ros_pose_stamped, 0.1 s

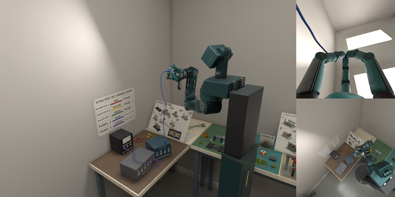R 336 74 651, -19 92 36, -66 -39 65, 8, tips 0 -11 148, 10 6 149, -13 8 151. Base. Camera -456 961 867, 72 -62 -31, -67 -75 -4
pose: {position: {x: 0.3361, y: 0.0741, z: 0.6511}, orientation: {x: -0.273, y: 0.498, z: 0.786, w: 0.244}}
gripper: {position: 0.0081}
thumb: {thumb_x: 0.0000, thumb_y: -0.0105, thumb_z: 0.1478}
index: {index_x: 0.0096, index_y: 0.0056, index_z: 0.1486}
middle: {middle_x: -0.0134, middle_y: 0.0077, middle_z: 0.1510}
base: {forward: 0.0000, left: 0.0000, turn_left: 0.000}

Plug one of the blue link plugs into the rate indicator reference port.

pose: {position: {x: 0.3529, y: 0.0978, z: 0.6532}, orientation: {x: -0.205, y: 0.482, z: 0.835, w: 0.170}}
gripper: {position: 0.0000}
thumb: {thumb_x: 0.0000, thumb_y: -0.0075, thumb_z: 0.1460}
index: {index_x: -0.0002, index_y: 0.0000, index_z: 0.1427}
middle: {middle_x: 0.0018, middle_y: -0.0011, middle_z: 0.1423}
base: {forward: 0.0001, left: 0.0000, turn_left: 0.000}
